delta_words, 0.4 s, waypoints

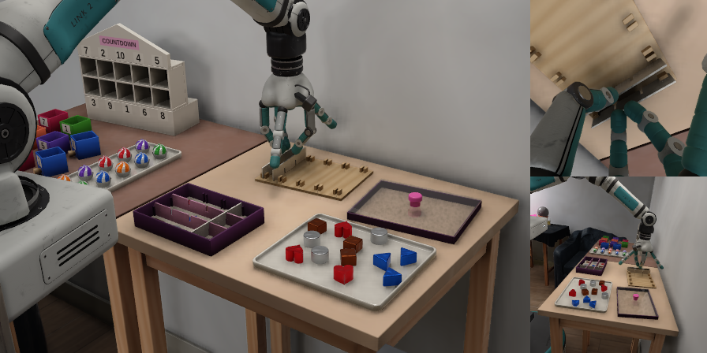R 24 556 1348, 0 100 0, -85 0 53, 13, tips 0 -14 147, 113 -37 129, 9 11 146, -9 12 147, -112 -36 130. Camera 613, -2 42 91, 100 4 0

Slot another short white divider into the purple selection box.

R right 2 down 4 near 1 tipaway 0 open 3t500498500i500500500m501501500r499501500l499499499
